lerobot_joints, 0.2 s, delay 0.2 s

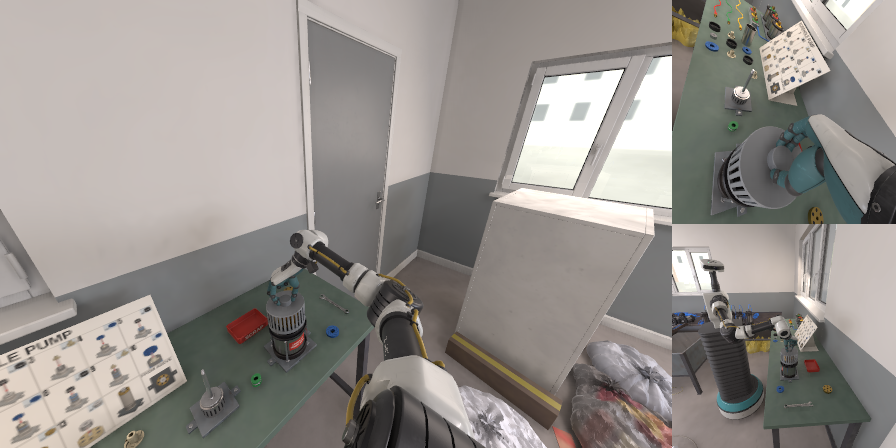R joints 20 66 79 91 -80 -48, 442 -546 228, 0 1 -100, 78 62 1, 30, tips 15 24 124, 25 69 126, 5 70 125, -10 42 56, -22 41 51. Torso joints 412. Base. Head -64 23. Camera 35 -90 751, 40 -83 -39, -90 -44 1
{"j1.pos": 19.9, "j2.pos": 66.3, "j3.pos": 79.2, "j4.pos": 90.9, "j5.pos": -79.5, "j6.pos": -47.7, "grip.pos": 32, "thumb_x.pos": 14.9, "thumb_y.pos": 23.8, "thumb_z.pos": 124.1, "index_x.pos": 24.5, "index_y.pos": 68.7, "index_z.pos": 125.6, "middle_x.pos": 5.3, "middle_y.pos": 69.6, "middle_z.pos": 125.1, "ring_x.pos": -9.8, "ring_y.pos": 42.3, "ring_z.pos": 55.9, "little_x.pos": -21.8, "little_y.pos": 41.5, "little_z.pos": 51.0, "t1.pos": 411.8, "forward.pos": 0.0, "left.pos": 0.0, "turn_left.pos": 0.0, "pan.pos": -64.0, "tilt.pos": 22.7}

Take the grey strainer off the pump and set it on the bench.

{"j1.pos": 20.3, "j2.pos": 66.4, "j3.pos": 79.1, "j4.pos": 90.9, "j5.pos": -80.0, "j6.pos": -47.5, "grip.pos": 16, "thumb_x.pos": 18.8, "thumb_y.pos": 62.7, "thumb_z.pos": 108.1, "index_x.pos": 21.5, "index_y.pos": 48.9, "index_z.pos": 118.6, "middle_x.pos": 5.1, "middle_y.pos": 50.6, "middle_z.pos": 117.1, "ring_x.pos": -10.6, "ring_y.pos": 43.5, "ring_z.pos": 55.8, "little_x.pos": -21.4, "little_y.pos": 41.5, "little_z.pos": 51.0, "t1.pos": 411.7, "forward.pos": -0.1, "left.pos": 0.1, "turn_left.pos": 0.0, "pan.pos": -64.0, "tilt.pos": 22.7}
